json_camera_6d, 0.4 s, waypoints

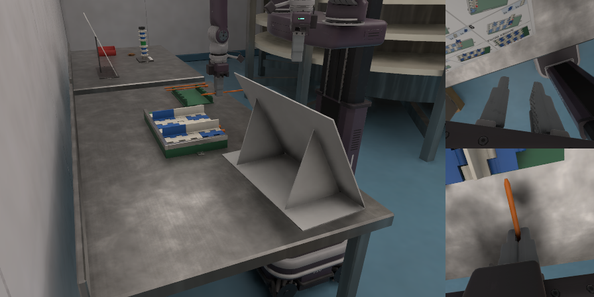R -16 -222 1391, 0 90 44, -38 -41 83, 5. L 215 -270 1018, 0 89 45, 13 -45 88, 30. Base. Camera 520, 0 -90 -44
{"right": {"position": [-0.016, -0.222, 1.391], "rotation": [-0.926, 0.168, -0.338, -0.378, -0.411, 0.830], "gripper": 0.005}, "left": {"position": [0.215, -0.270, 1.018], "rotation": [-0.991, -0.058, 0.117, 0.131, -0.449, 0.884], "gripper": 0.030}, "base": [0.000, 0.000, 0.000]}

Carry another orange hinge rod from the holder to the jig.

{"right": {"position": [0.013, -0.201, 1.348], "rotation": [-0.925, 0.171, -0.339, -0.380, -0.412, 0.828], "gripper": 0.000}, "left": {"position": [0.216, -0.270, 1.017], "rotation": [-0.991, -0.058, 0.118, 0.131, -0.451, 0.883], "gripper": 0.030}, "base": [0.000, 0.000, 0.000]}
